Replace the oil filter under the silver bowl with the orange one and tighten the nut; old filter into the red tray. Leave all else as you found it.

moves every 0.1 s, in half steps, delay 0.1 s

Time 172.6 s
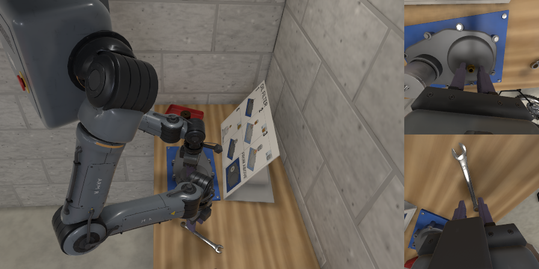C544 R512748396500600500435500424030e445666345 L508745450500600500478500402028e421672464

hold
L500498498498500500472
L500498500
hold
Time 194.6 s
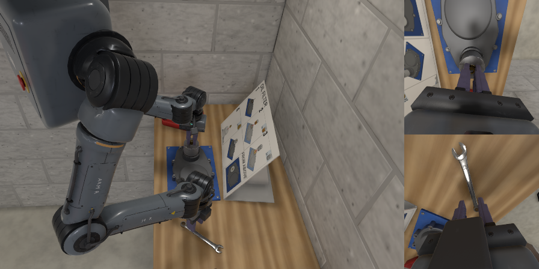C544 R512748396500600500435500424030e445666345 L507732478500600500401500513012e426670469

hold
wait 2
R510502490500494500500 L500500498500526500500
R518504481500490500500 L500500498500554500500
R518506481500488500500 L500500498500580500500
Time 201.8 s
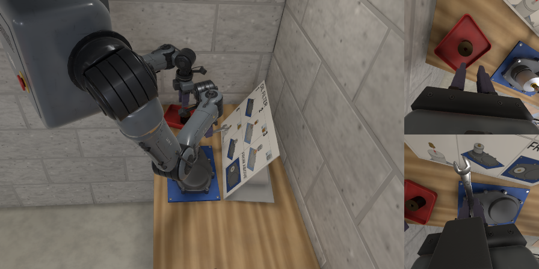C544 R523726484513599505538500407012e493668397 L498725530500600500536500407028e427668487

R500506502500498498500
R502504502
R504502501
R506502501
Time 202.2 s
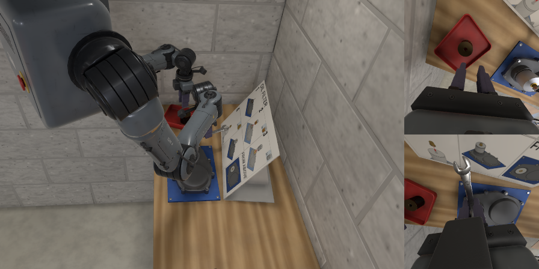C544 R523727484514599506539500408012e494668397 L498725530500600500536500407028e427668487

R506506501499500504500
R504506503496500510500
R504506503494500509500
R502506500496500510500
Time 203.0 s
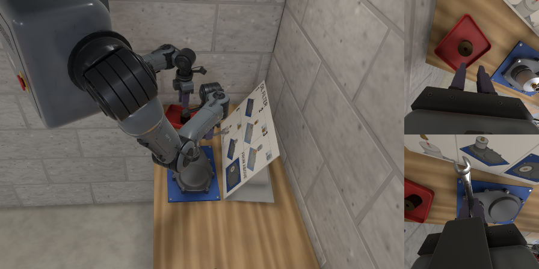C544 R523730485503600501539500408012e493666404 L498725530500600500536500407028e427668487

hold
hold
R500502500
R500504500
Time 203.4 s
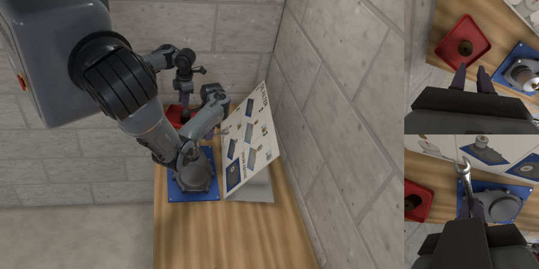C544 R523730484502600501539500408012e493666404 L497725530500600500536500407028e427668487

R503504496500506498500
R504504490500516498500
R505502483500526500500
R506500477500534500500
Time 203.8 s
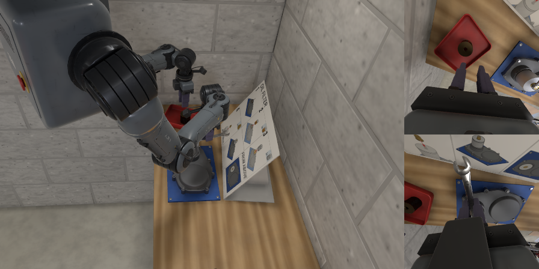C544 R524731484503600501534500406012e493666403 L497725530500600500536500407028e427668487

R505500472500538500500
R503500470500538500500
R501500470498538500500
R500500467498538500500
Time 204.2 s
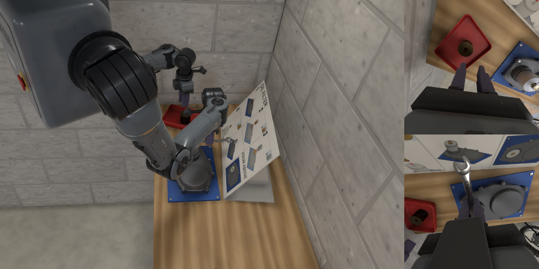C544 R524731479502600501507501400012e489669398 L497725530500600500536500407028e427668487

R496500467498540500500
R494500466498540500500
R492500466498540500500
R488500465496540499500
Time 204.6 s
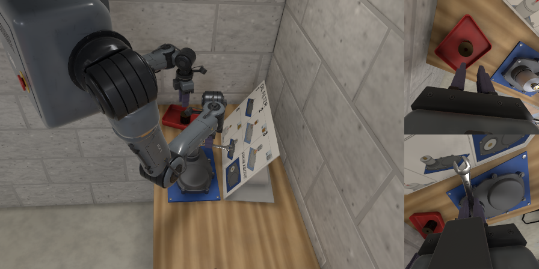C544 R524731474502600501478501403012e485671393 L498725530500600500536500407028e427668487

R486500465496540501500
R481500466496540501500
R479500466496538501500
R475500467498540502500
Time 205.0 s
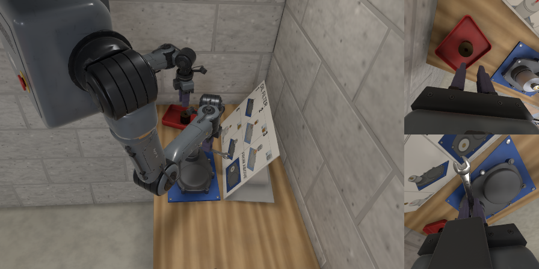C544 R523731470503600501453502412012e482673388 L498725530500600500536500407028e427668487

R471500467498540502500
R469500468495540503500
R466500472495540505500
R462500473495540505500
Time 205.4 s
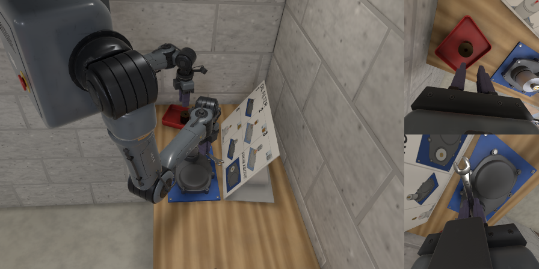C544 R519731465504600501427503432012e479674383 L498725530500600500536500407028e427668487

R460500475495540505500
R457500476495540505500
R453500480497540506500
R450500483497542506500
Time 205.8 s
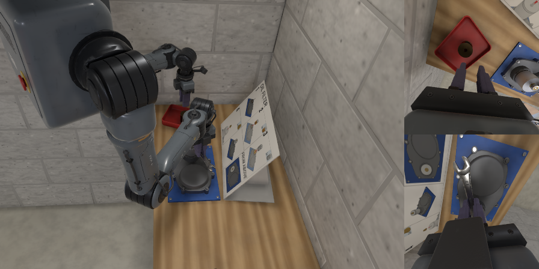C544 R515731462504600500411503455012e477674379 L498725530500600500536500407028e427668487

R449500487497542508500
R447500489497542508500
R444500494497542508500
R443500498499542508500
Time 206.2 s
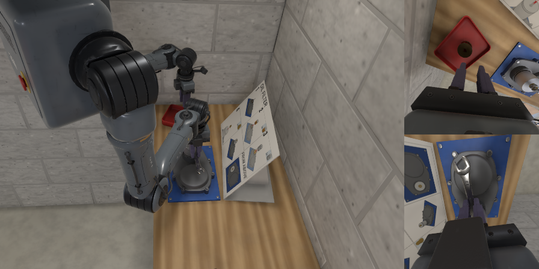C544 R510731461504600499401504483012e477675376 L499725530500600500536500407028e427668487

R443500502499542508500
R440500506499542508500
R439500512501544508500e491500515
R440500516501544508500e492498523
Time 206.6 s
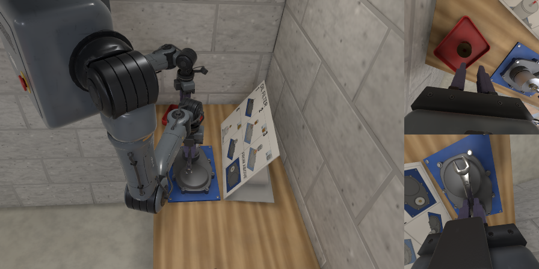C544 R506731461504600498401504512012e477675375 L499725530500600500536500407028e427668487

R440500520500544510500e489498529
R441500524502542511500e488500532
R445500525503534509500
R451498526503526509500
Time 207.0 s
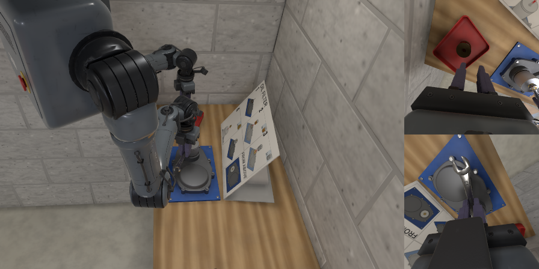C544 R501731462504600497408504539012e480674379 L499725529500600500536500407028e427668487

R455498525504518511500
hold
hold
R473498516503500509500
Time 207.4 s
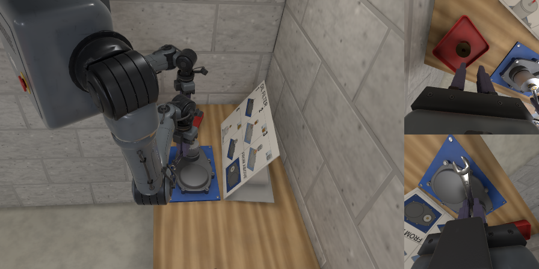C544 R499731462503600496412505547012e480674380 L499725529500600500536500407028e427668487

R486498508503492509500e484500507
R498498502503486509500e485500504
R509498497503482507500
R507498497501484504500
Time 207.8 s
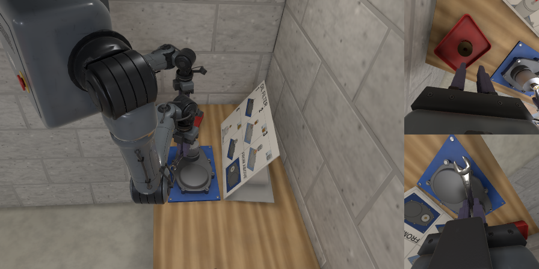C544 R500731462501600497410502543012e479674381 L497725530500600500536500407028e427668487

R502498498500494500500
R500498500
hold
R500498500
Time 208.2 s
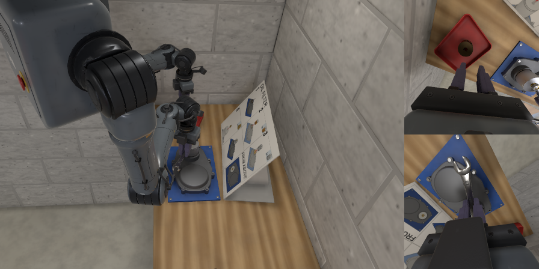C544 R501731462500600498407500537012e478674380 L497725530500600500536500407028e427668487

R500490500
R500480500
R500474498
R501474496
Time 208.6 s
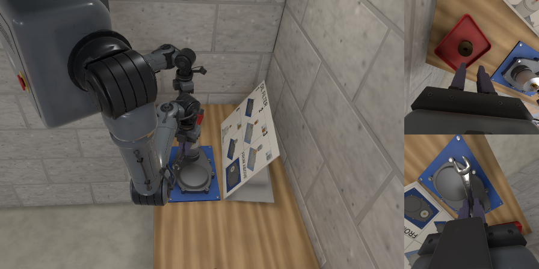C544 R501728462500600498407501537012e480674380 L498725530500600500536500407028e427668487

R504482490500494500500
R505492481500486502500
R506500466500478502500
R510502455500470500500
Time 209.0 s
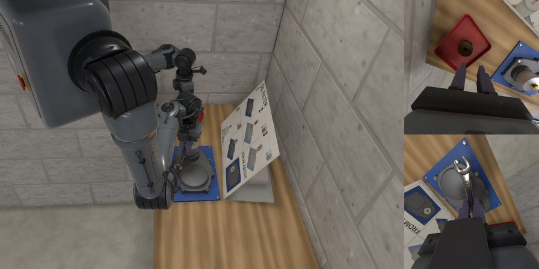C544 R502725458499600498405500530012e483674377 L498725530500600500536500407028e427668487

R513502449500466498500
R513502447500464500500
R511502447500464500500
R513502446500466500500
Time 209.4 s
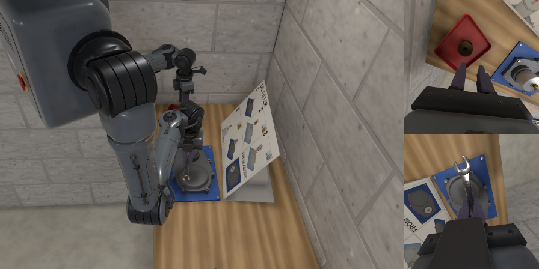C544 R504725447500600498400500503012e480674366 L498725530500600500536500407028e427668487

R513506446500466500500
R513508447500464500500
R511510451498468500500
R509512457498474500500
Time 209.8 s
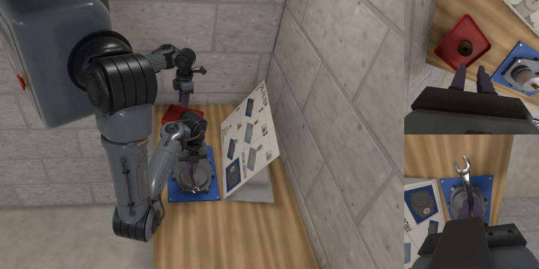C544 R507727435500600498403500476012e474673355 L497725530500600500536500407028e427668487

R510512463500478500500
R508512465500482500500
R510518453500478498500
R515528438500470500500
